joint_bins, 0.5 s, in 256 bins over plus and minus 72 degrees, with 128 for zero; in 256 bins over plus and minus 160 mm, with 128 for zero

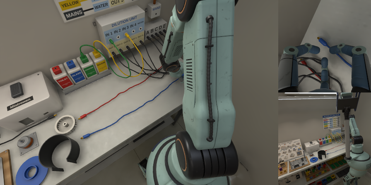R joints 27 34 125 -99 30 -26, 349 -333 51, 4 -61 -79, -7 79 -61, 27, tips 0 -21 133, 19 11 132, -19 11 133. Torso joints 307. Base. Head -32 58. Camera 28 174 695, 45 -28 -85, -53 -85 0

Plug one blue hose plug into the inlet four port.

128 132 127 122 129 134 49 128 128 128 128 128 128 128 128 128 128 128 128 128 128 128
